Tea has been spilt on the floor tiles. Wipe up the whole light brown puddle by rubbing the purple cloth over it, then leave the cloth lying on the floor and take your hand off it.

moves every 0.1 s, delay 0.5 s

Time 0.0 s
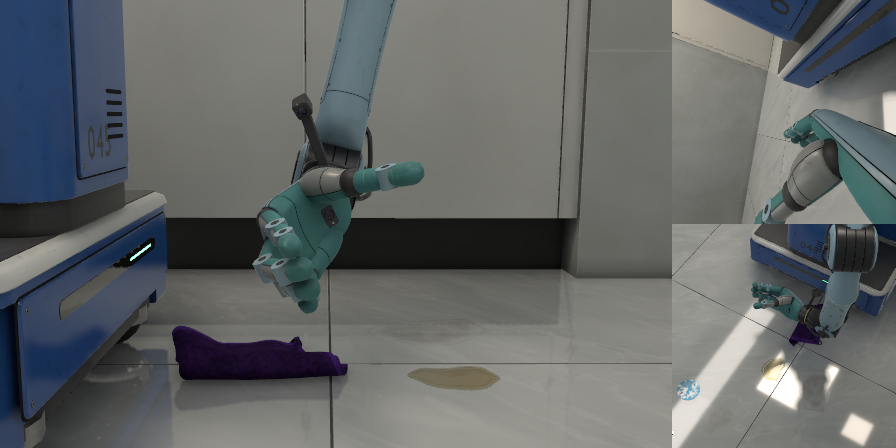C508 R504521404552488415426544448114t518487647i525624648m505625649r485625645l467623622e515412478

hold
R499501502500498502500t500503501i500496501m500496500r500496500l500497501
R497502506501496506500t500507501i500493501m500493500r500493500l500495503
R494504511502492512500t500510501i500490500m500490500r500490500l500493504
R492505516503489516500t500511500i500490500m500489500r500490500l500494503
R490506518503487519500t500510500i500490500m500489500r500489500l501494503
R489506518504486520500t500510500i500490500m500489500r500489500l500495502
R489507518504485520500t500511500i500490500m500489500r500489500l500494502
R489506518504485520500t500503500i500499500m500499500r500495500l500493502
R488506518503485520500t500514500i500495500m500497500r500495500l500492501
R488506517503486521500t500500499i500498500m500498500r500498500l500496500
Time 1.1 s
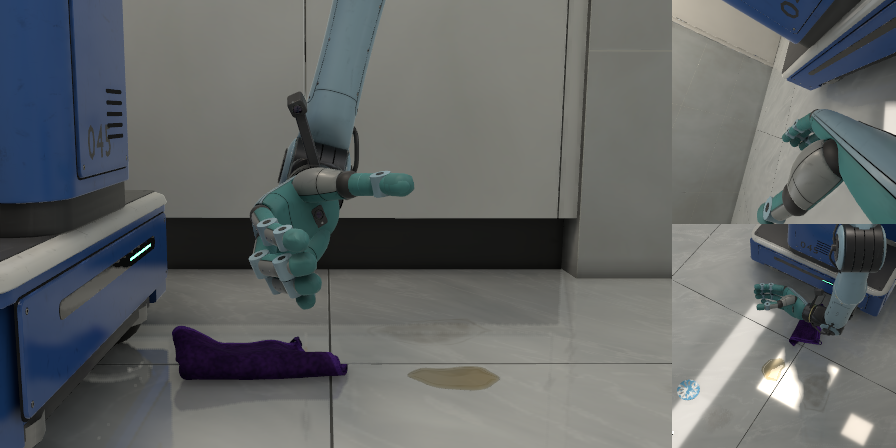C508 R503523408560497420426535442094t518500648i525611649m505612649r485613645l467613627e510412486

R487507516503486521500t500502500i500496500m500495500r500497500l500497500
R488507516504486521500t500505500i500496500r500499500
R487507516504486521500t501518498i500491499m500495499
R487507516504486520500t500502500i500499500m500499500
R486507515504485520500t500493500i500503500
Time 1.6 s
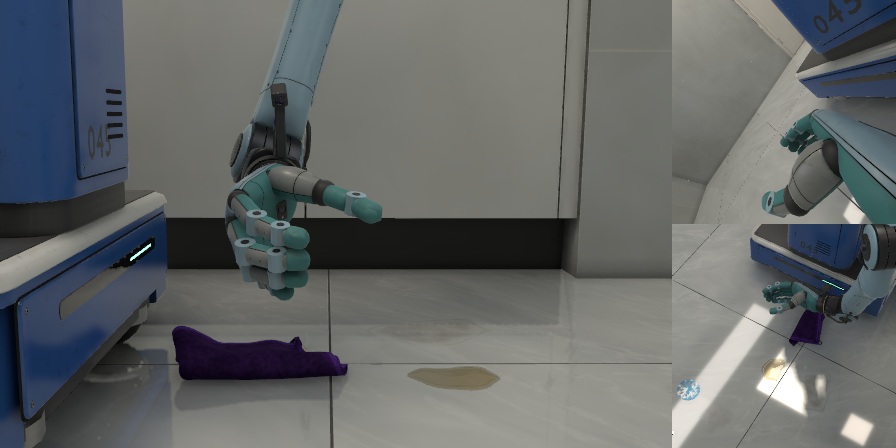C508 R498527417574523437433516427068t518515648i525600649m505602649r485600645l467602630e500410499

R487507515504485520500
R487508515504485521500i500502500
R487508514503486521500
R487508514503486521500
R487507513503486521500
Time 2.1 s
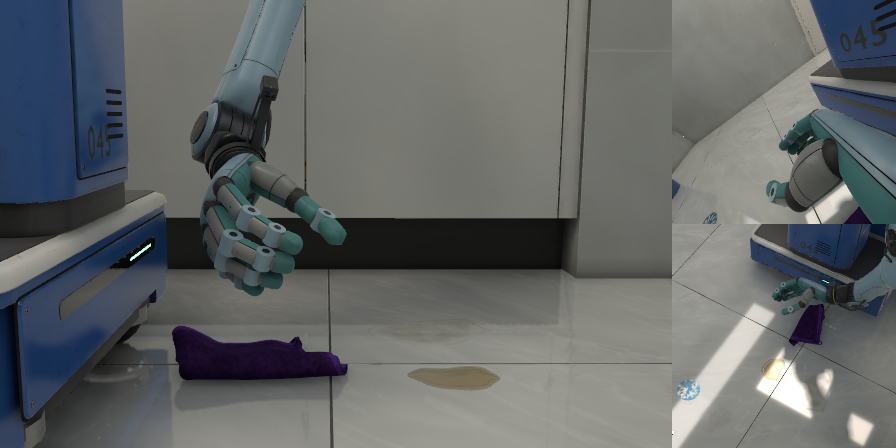C508 R494531424575546453445504417056t518522648i525595649m505597649r485599645l467601630e491406509

R487508513504486521500
R487508513504485521500
R487508514504485520500
R486508513504485520500
R487508513504487519500
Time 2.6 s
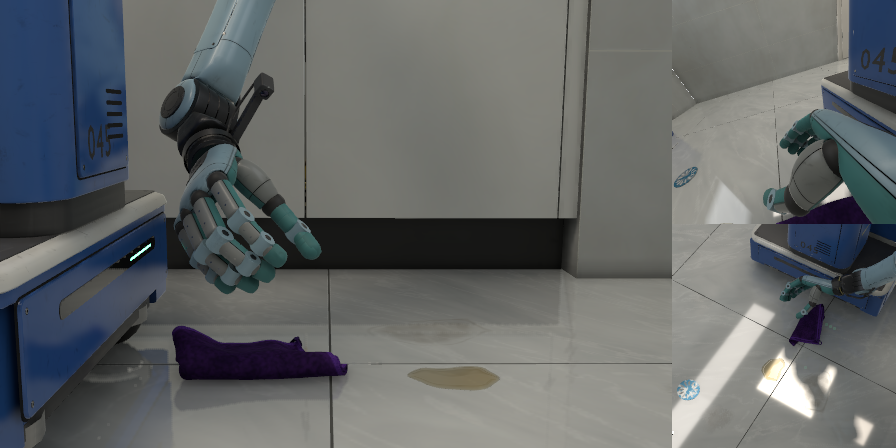C508 R487536432565571472466494406067t518513648i525598649m505598649r485599645l467601630e485402515

R489508511503488518500
R490506509502490516500
R492505507502491513500
R495503505502494508500
hold
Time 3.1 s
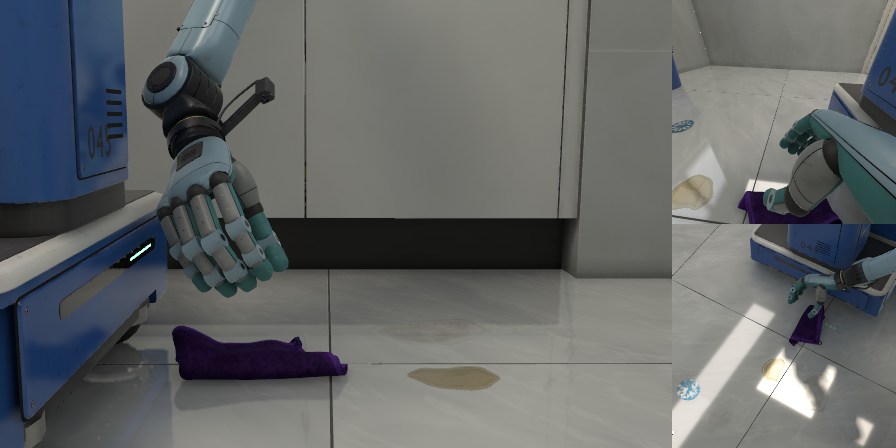C508 R481540438546588489489493401067t518513648i525598649m505598649r485599645l467601630e484398517

R499501501
hold
hold
R506521506500494501500t500503500i500498500m500498500r500498500l500498500
R512542511500488502500t500506500i500495500m500495500r500495500l500495500
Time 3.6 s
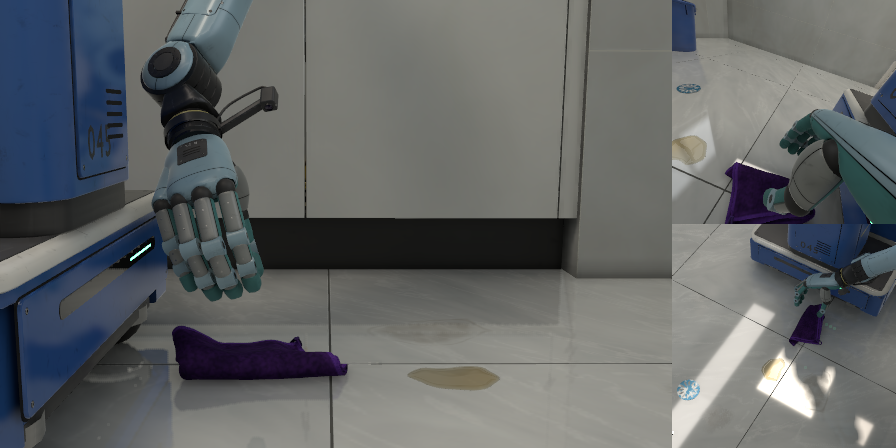C508 R477543441531595496501495400067t518513648i525598649m505598649r485599645l467601630e485396516

R513554511500485503500l500495500
R509551508500487503500t500504500i500495500m500495500r500495500l500495500
R504539504500490502500t500504500i500495500m500495500r500495500l500495500
R501526502500493501500i500495500m500495500r500495500l500495500
R500514501t500504500i500495500m500495500r500495500l500495500
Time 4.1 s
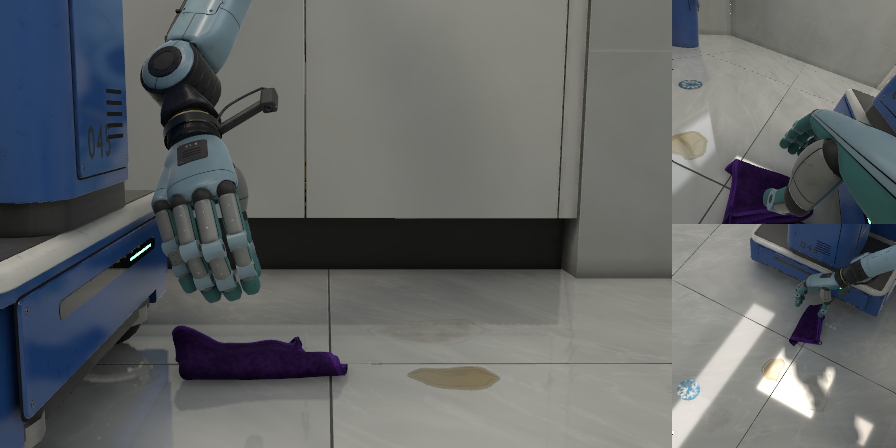C508 R479548443530595498507495400063t518516648i525596649m505596649r485597645l467599630e485400515

Rt500504500i500495500m500495500r500495500l500495500
Rt500504500i500495500m500495500r500495500l500495500
R501501500t499504500i500495500m500495500r500495500l500495500
Rt499504500i500494500m500495500r500495500l500495500
Rt500505500i500494500m500495500r500495500l500495500
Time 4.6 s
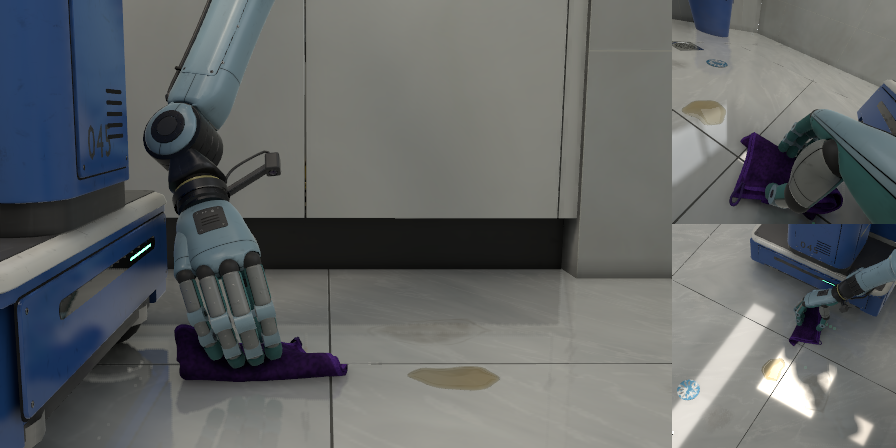C508 R481564445527596501520495402050t518521648i525589649m505589649r485590645l467591630e482413511

Rt500505500i500494500m500495500r500495500l500495500
Rt500505500i500494500m500495500r500495500l500495500
Rt500506500i500494500m500495500r500495500l500495500
Rt500506500i500493500m500495500r500495500l500495500
Rt500507500i500493500m500495500r500495500l500495500
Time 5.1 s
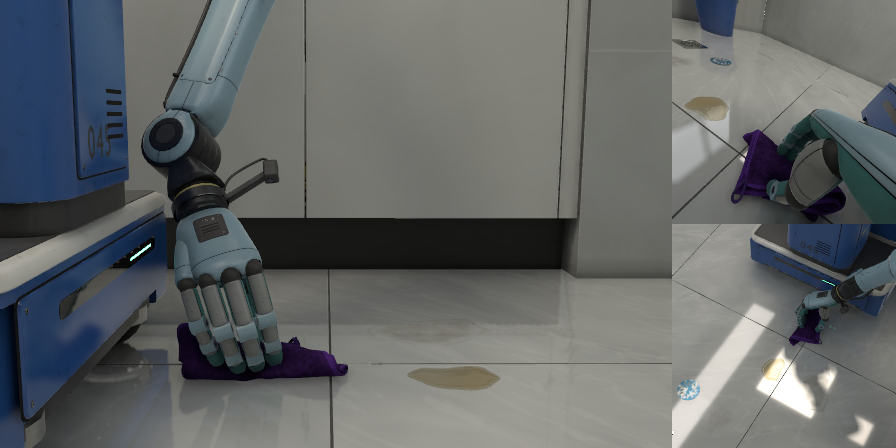C508 R481564445527596501521495402038t518526648i525581649m505582649r486583645l467584630e482414511

Rt500508499i500492499m500494499r500495500l500495500
Rt500504499i500491499m500494500r500495500l500495500
Ri500491499m500494500r500495500l500495500
Ri500491499m500494500r500494500l500494500
Ri500496499m500493499r500494500l500494500
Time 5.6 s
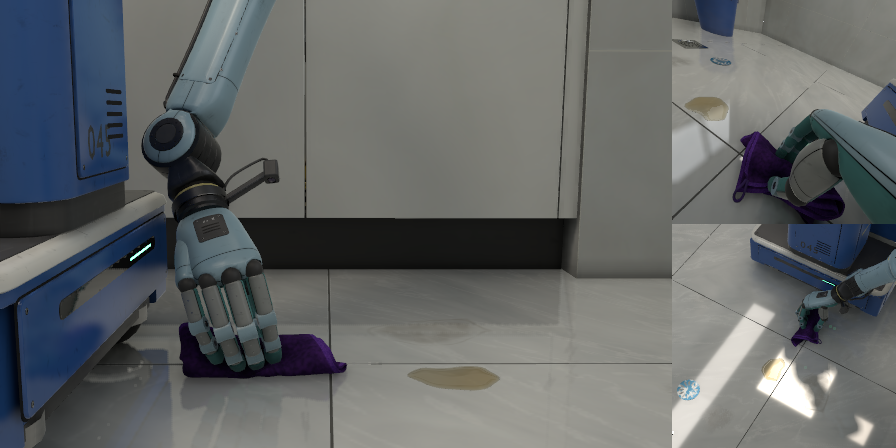C508 R481564445527596501521495402026t518531649i525574650m505576649r486576645l467576630e482414511

Rm500493499r500494499l501494500
Rm500496499r500494499l501494500
Rt500518496i499489497m500496498r500493499l500497500
Rt501530491i499483494m500493496r500494500l500498500
Rt502539486i498478491m501490495
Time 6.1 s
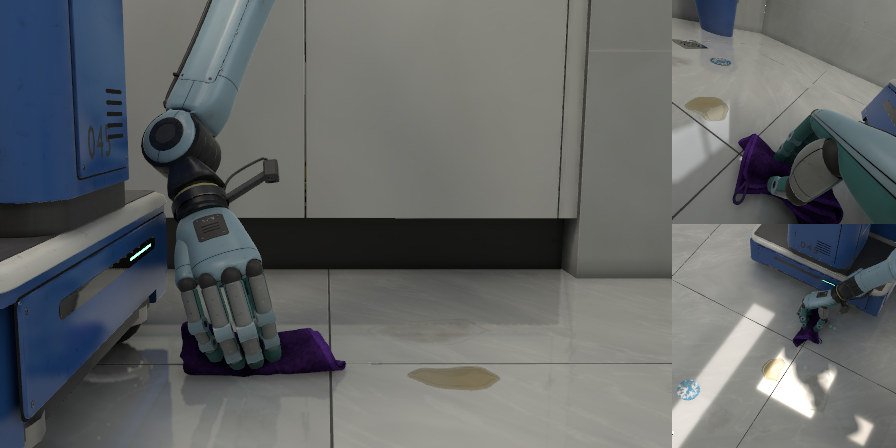C508 R481564445527596501521495402021t519529649i525567651m505570650r485569645l467568630e482414511

Rt502537487r500496499
Rr501494497
R500500500i500479492m500490496l500499500
R500494500t503536487i501478492
R501484500m500489496
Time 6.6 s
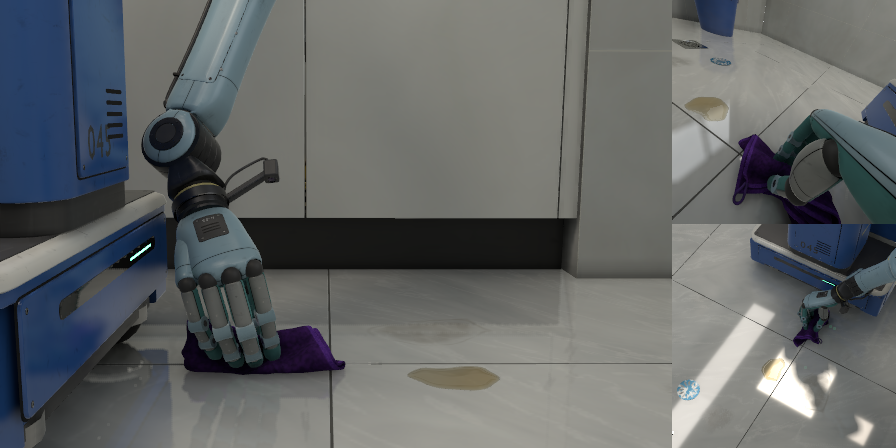C508 R481564445527596501521495402015t519533648i525564650m504567649r485562646l467561630e482413511

R504471499t503537486i504477491
R508461499t503537486m501489496
R515456498t503538486r500498499
R521458497i502476490e537461492
R526465496m502489495
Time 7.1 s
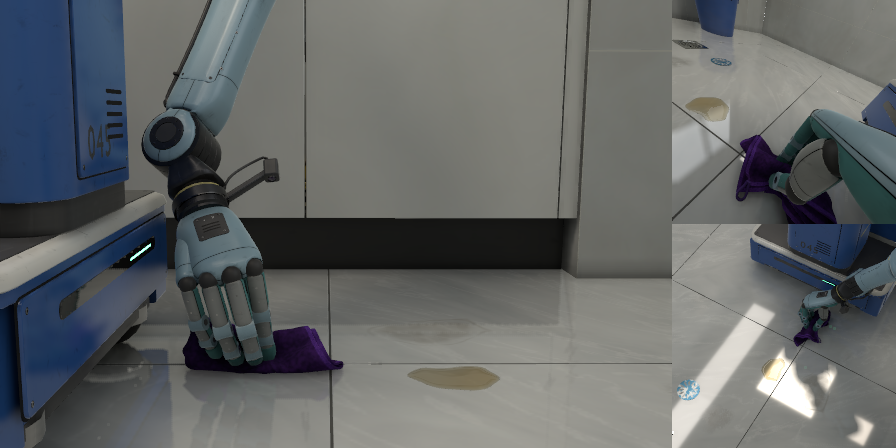C508 R481563445527596502521495402012t518534648i519564650m504565649r485559644l467560630e483412511

R526474496t502539486
R519485498
hold
Rm500488494
hold
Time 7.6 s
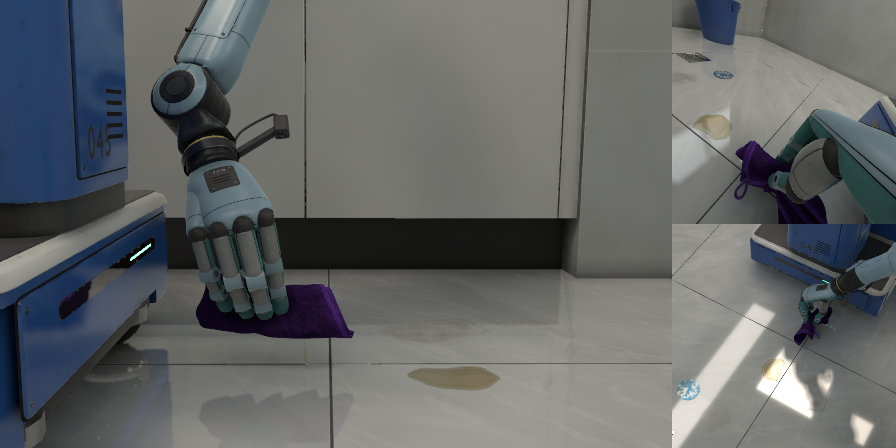C508 R486547445527596502521496402011t520535649i523563650m504564650r485558644l467560630e494397510

hold
hold
hold
hold
hold
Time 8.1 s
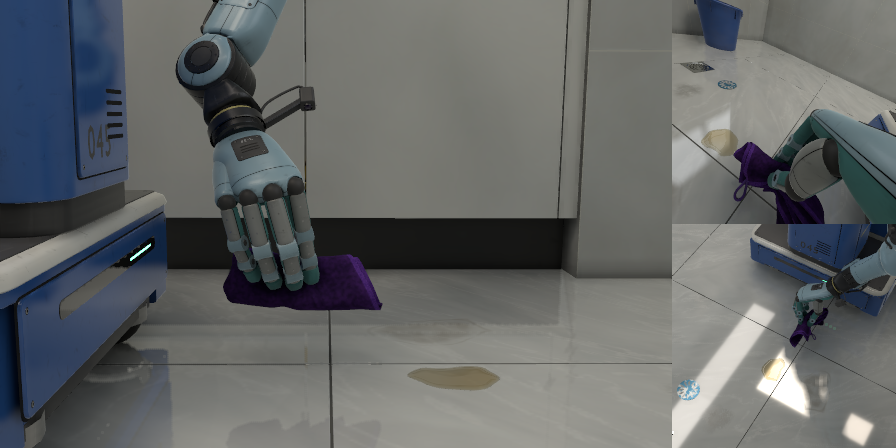C508 R492542444527596502521496402011t520535649i524563650m504564650r485558644l467560630e500393506

hold
hold
hold
hold
hold
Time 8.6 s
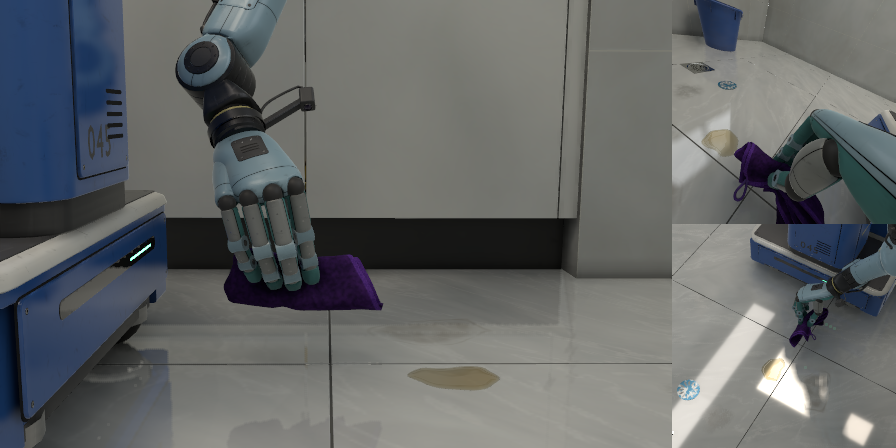C508 R492542444527596501521495402011t520535649i524563650m504564650r485558644l467560630e500393506

hold
hold
hold
hold
hold
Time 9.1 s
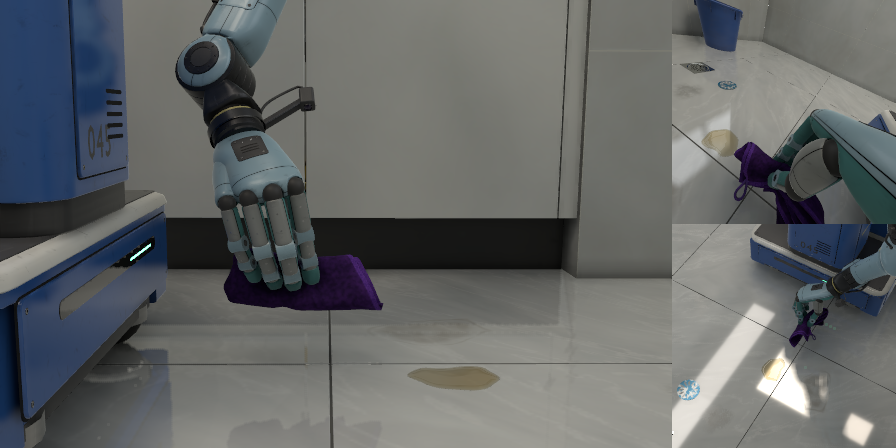C508 R492542444528596501521495402011t520535649i524563650m504564650r485558644l467560630e500393506

R512499497
R525498495500500499500
R542498492501501498500
R552498489
R559499487500501497500t502539485
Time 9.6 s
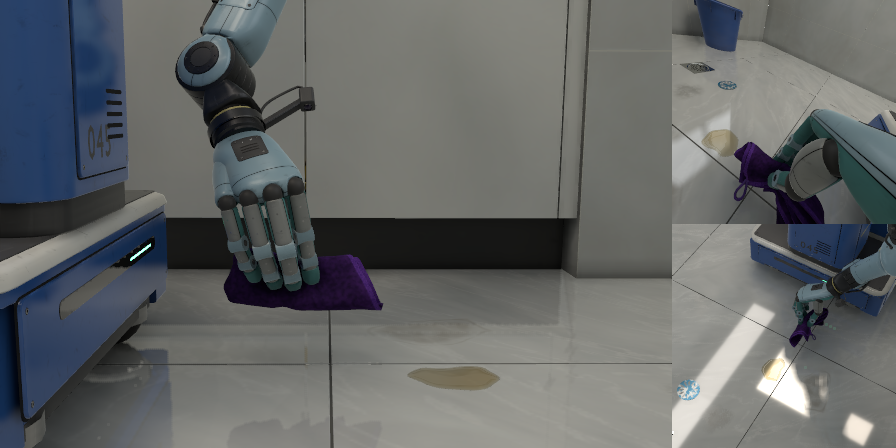C508 R492542444528596501521495402011t520535649i524563650m504564650r485558644l467560630e500393506

R561499486500501497500
R561500487500501496500
R561501487
R558503488500500497500
R554505488500501497500
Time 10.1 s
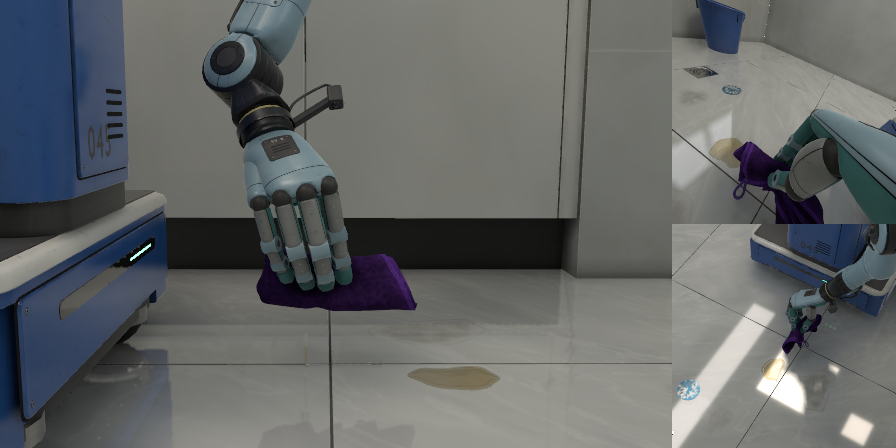C508 R508542440529596502520496402011t520535649i524563650m504564650r485558644l467560630e515389491

R546508490
R536512492500501498500
R524517495
R512521498500500498500
R503523500
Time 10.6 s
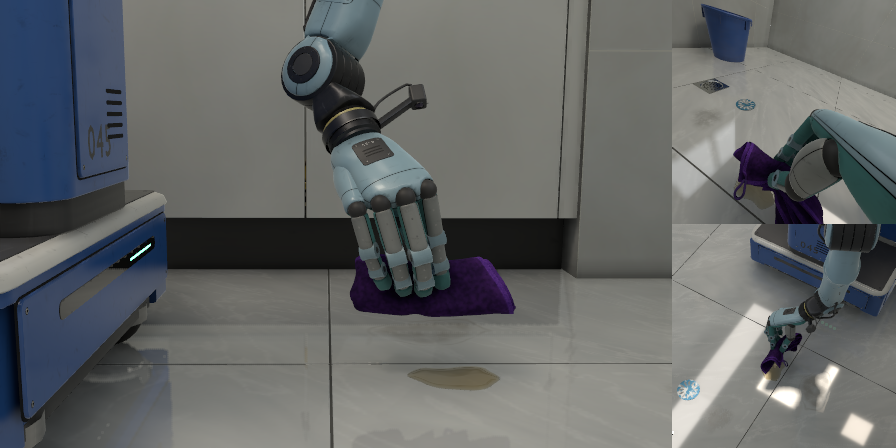C508 R531542436533595502520495402011t520535649i524563650m504564650r485558644l467560630e527386473

R499523502
R496522502
R495522502
R494522502
R494522503
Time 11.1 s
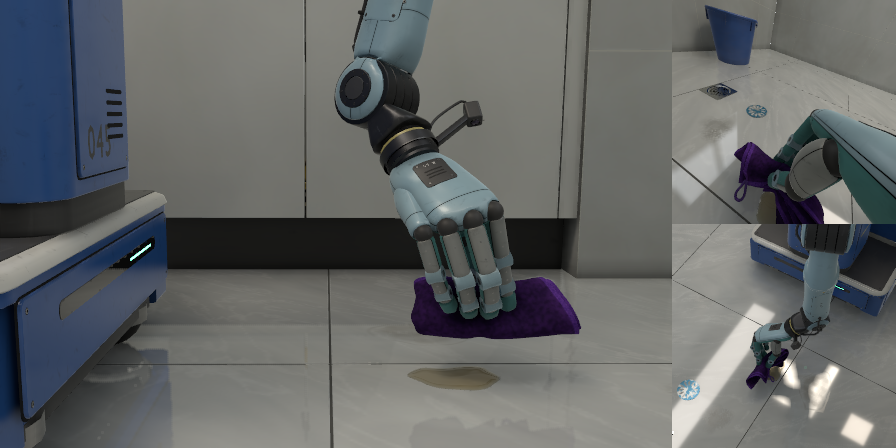C508 R543549433535594502519495402011t520535649i524563650m504564650r485558644l467560630e528392467

R496519502
R498516501
R499512500
R499509500
R499506500
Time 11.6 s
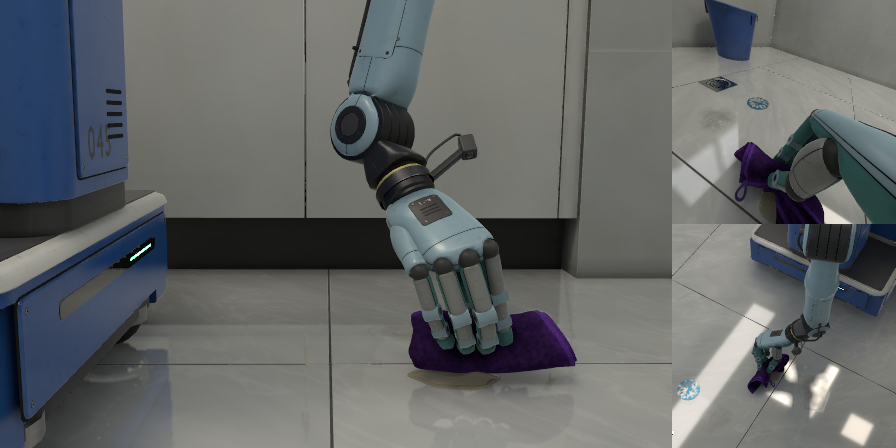C508 R541558433535594502519495402011t520535649i524563650m504564650r485558644l467560630e525401467

Rm502488495
hold
hold
R497502499
R491502498
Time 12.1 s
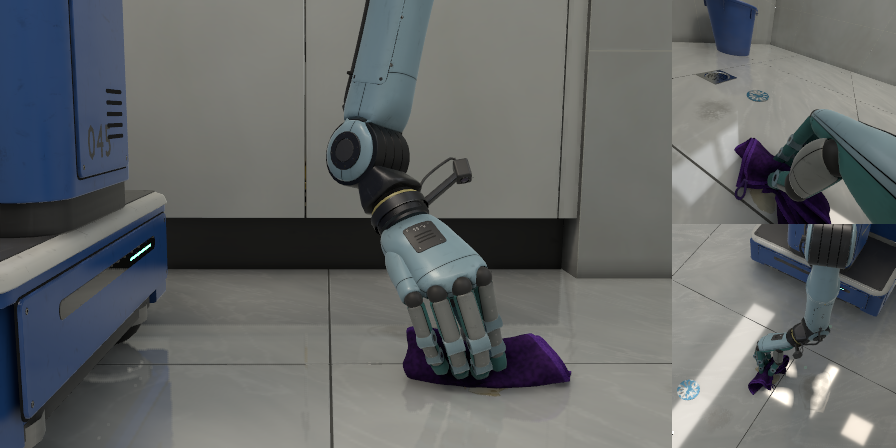C508 R541564434536593502519495402011t520535649i524563650m504564650r485557643l467560630e523406467

R489502492
R490503482
R501502474
R518502472
R533502480
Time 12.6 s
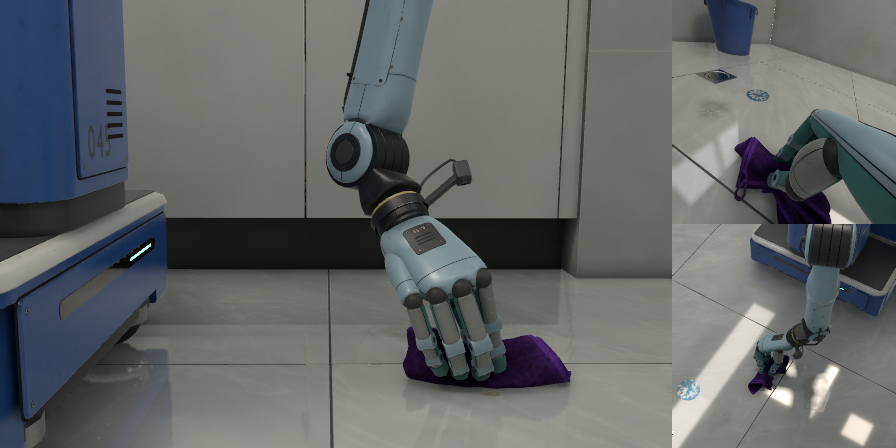C508 R540564434536593502519495402011t521535649i524563650m505563650r485557643l467560630e523406467

R543502496499501501500
R540502515
R531502533
R512502542500500500500
R492502543
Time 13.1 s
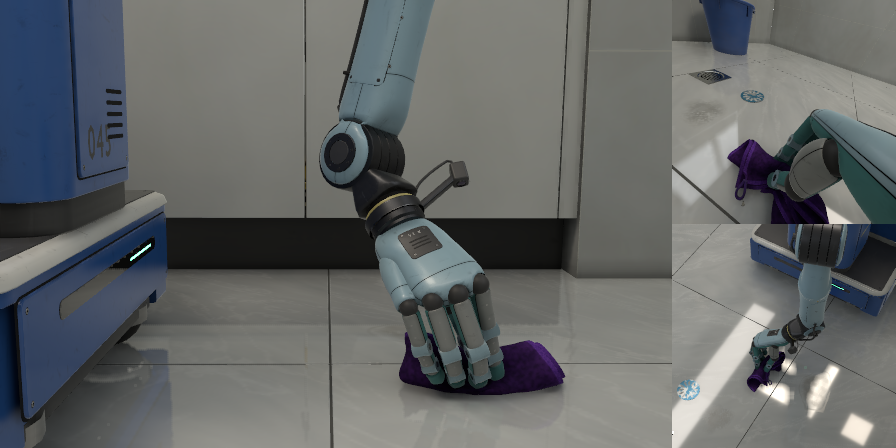C508 R543564426535594502519495402010t521535649i524563650m505563650r485557643l467560630e526406458

R473502535
R459503523
R453503507
R452502490500500501500
R460502474
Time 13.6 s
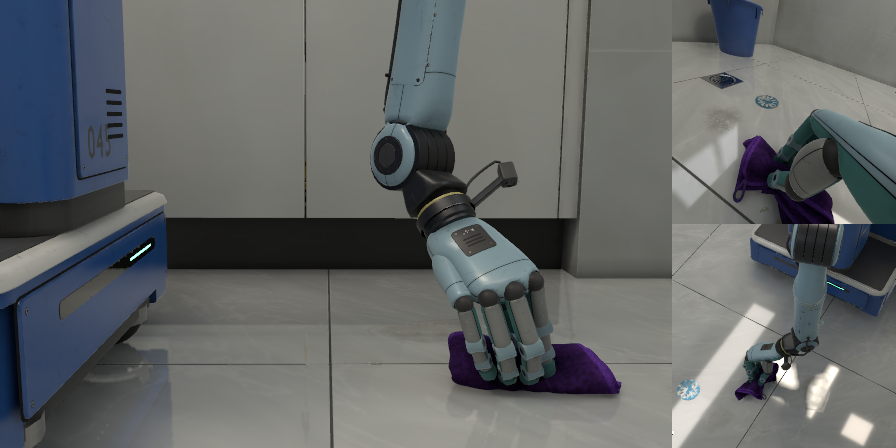C508 R552564436534594501518495402011t521535649i524563650m505563650r485558644l467560630e525405466

R472502461
R491502456
R511502457500500501500
R528503466
R541502479
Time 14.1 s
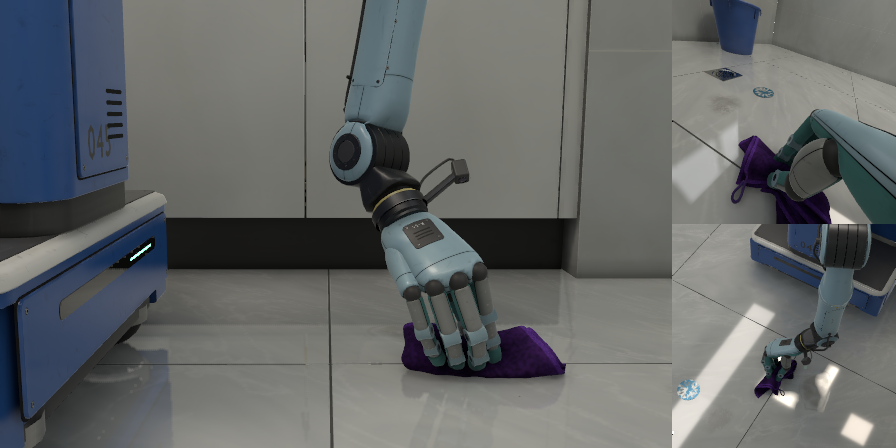C508 R538564440535594501519494402011t521535649i525563650m505563650r485557643l467560630e520406474

R546502495
R547502512
R538502527
R524502540500500500500
R504503545
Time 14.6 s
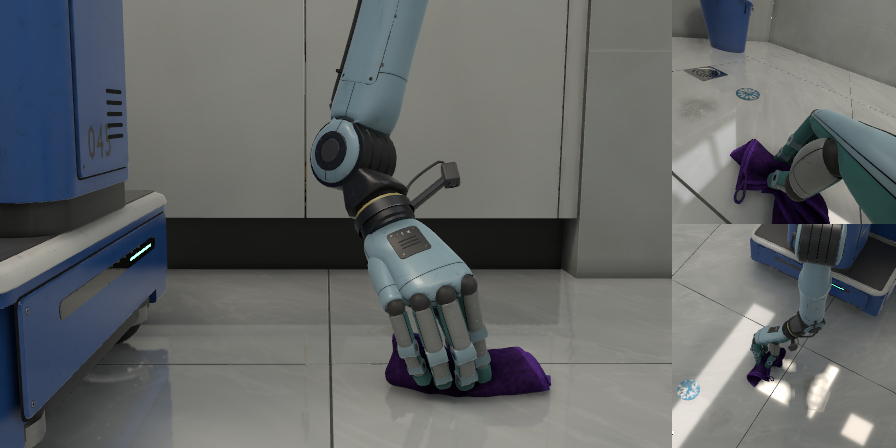C508 R538564425533594502519495402011t521535649i524563650m505563650r485557643l467560630e526405457

R484502542
R467502532500500501500
R455502518
R449502506
R446502497
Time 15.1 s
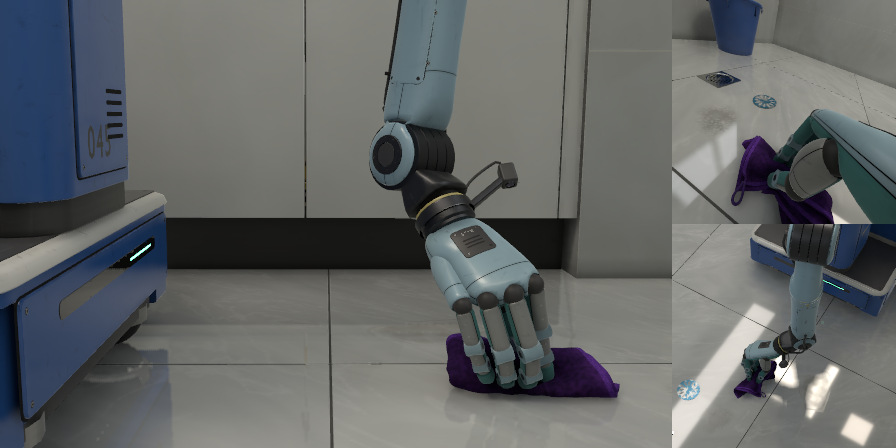C508 R553564432533594501519495402011t521535649i524563650m505563650r485558644l467560630e526404463

R445502493
R445502492
R445501492
R445501492
R445501491
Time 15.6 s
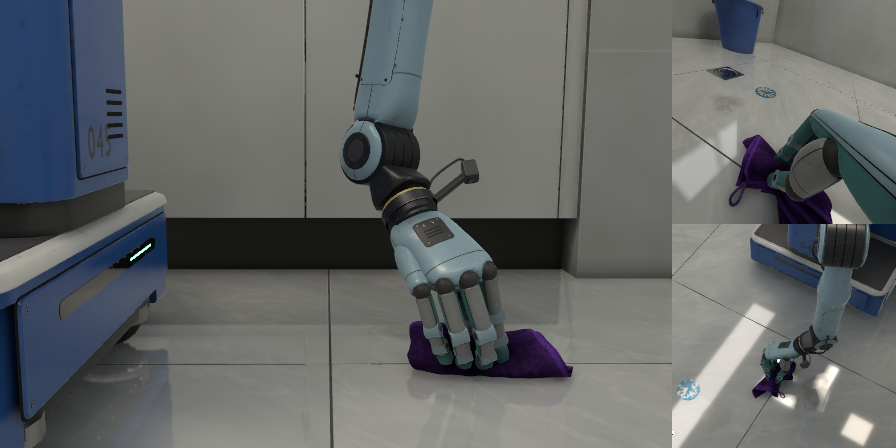C508 R537564442533594501519495402011t521535649i524563650m505563650r485558644l467560630e519405476

R446501492500500502500
R448501492
R450500493
R457500494
R465501495
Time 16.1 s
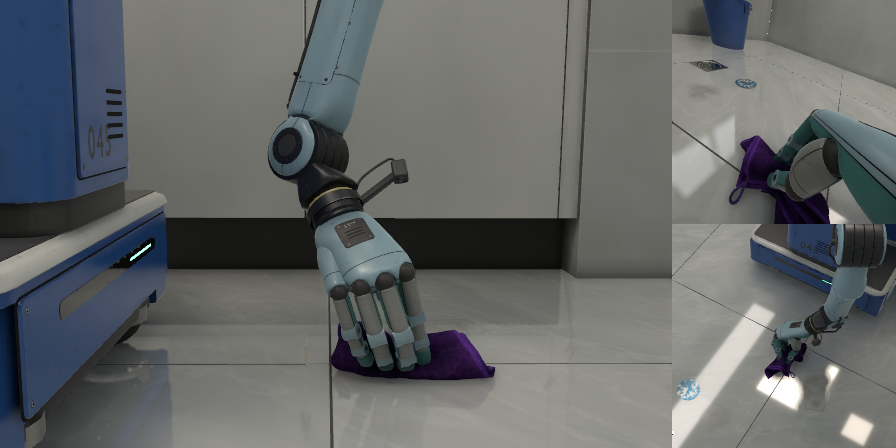C508 R517564440533594501519495402011t521535649i524563650m505563650r485557643l467560630e511408483

R476501496
hold
hold
hold
hold
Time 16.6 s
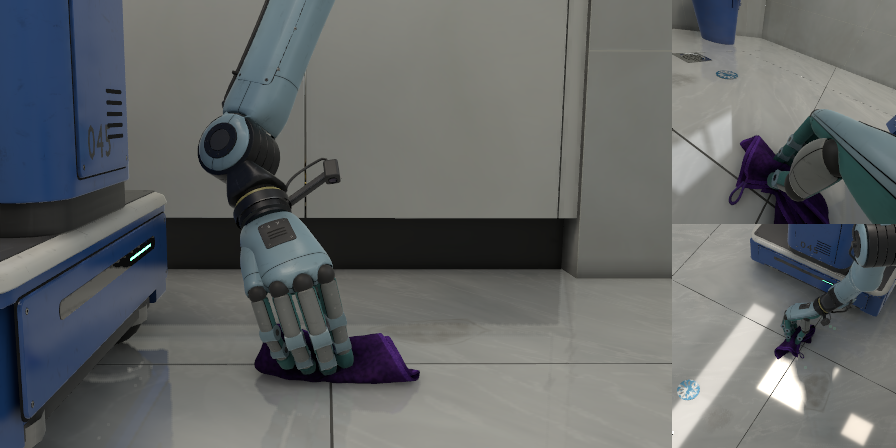C508 R497564437532595501519495402011t521535649i524563650m505563650r485558644l467560630e501412492

hold
R499500500t500534488i499482493m500493496r500503501l499503501
R499499500t498510497i501506501m499512500r499519503l496518504
R499497500t497480500i501533501m500535500r498540503l499535502
R500496500t497468499i500539499m500539499r499542500l502538499
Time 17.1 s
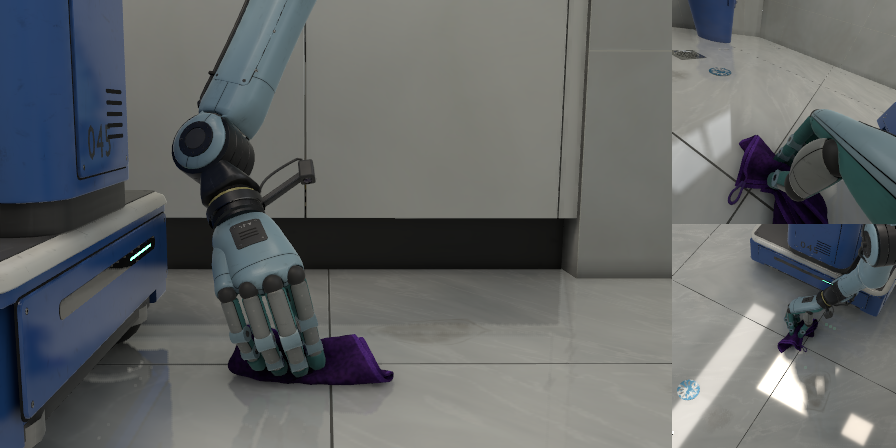C508 R493564437532595501519495402011t521535649i524563650m505563650r485558644l467560630e499413494

R500493500t497464498i499535496m501532497r501528498l503528496
R500490500t499479498i499518497m501514498r502514498l502517496
R499482500t500496499i500506499
R499474499t500503500m500499500r500503500
R499462500i500499500
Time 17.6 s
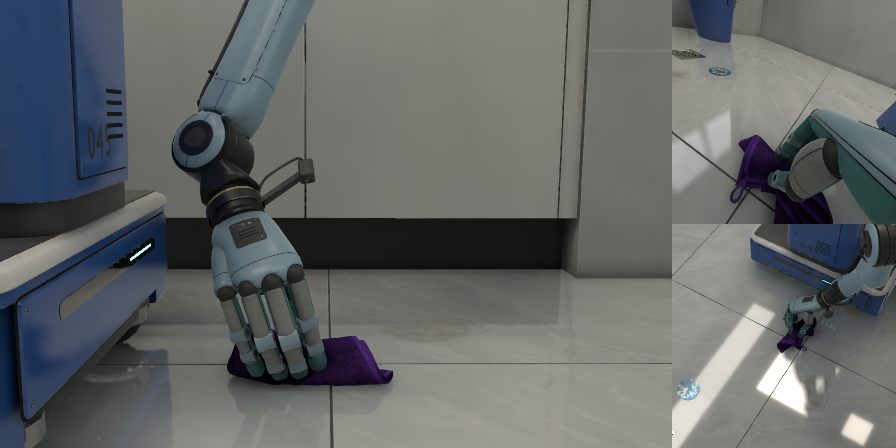C508 R493563437531595501519495402038t520528649i526582652m504586651r484586647l464586634e499412494

R498453500t500502500
R497445500
R496444499
R496450500
R497461500
